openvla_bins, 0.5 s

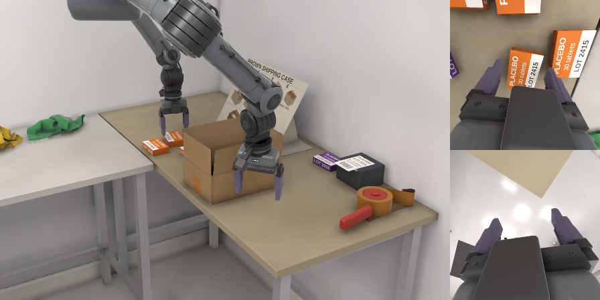R 86 104 1596, 4 85 53, 95 14 -29, 94. L -193 -76 2395, 3 95 32, -94 13 -31, 80. Base. Camera 972, 1 -91 -41

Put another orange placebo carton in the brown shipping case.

128 128 128 128 128 128 255 128 153 139 128 128 128 217 128 128 128
